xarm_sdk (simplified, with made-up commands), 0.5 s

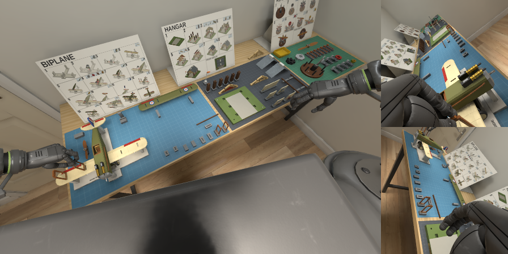R 301 -449 1045, 0 0 -100, 50 87 -1, 50, tips 13 8 104, 20 70 105, 5 70 105, -8 34 55, -18 33 50. L 316 363 940, -1 -7 -100, -41 91 -6, 0, tips 12 -32 105, 20 -42 106, 5 -46 105, -9 -36 47, -18 -35 42. Base. Head -12 62. Camera 114 -14 1425, 46 -10 -88, -22 -98 0
right.set_servo_cartesian([300.8, -448.9, 1045.5, -179.7, -0.1, 150.0])
right.set_gripper_position(526)
right.move_thumb(12.5, 7.8, 104.2)
right.move_index(19.7, 70.1, 105.3)
right.move_middle(4.9, 70.4, 104.9)
right.move_ring(-8.0, 33.8, 55.5)
right.move_little(-18.0, 32.9, 49.9)
left.set_servo_cartesian([316.0, 363.2, 940.2, -176.6, -2.0, -155.6])
left.set_gripper_position(0)
left.move_thumb(12.4, -32.1, 104.6)
left.move_index(20.3, -42.5, 105.6)
left.move_middle(4.8, -45.8, 104.8)
left.move_ring(-8.7, -36.1, 46.7)
left.move_little(-18.2, -35.1, 42.5)
base.move(0.0, 0.0, 0.0)
head.move(-12.4, 61.8)

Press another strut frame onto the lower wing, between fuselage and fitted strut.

right.set_servo_cartesian([300.8, -448.8, 1045.5, -179.7, -0.1, 150.0])
right.set_gripper_position(530)
right.move_thumb(12.5, 7.9, 104.2)
right.move_index(19.4, 70.6, 105.3)
right.move_middle(4.9, 70.3, 104.9)
right.move_ring(-8.0, 33.8, 54.7)
right.move_little(-17.9, 32.9, 50.0)
left.set_servo_cartesian([315.3, 363.3, 934.6, -176.7, -2.0, -155.2])
left.move_thumb(15.4, -45.1, 99.9)
left.move_index(19.3, -38.6, 103.3)
left.move_middle(5.1, -41.0, 102.4)
left.move_ring(-8.8, -36.4, 46.4)
left.move_little(-17.9, -35.1, 42.5)
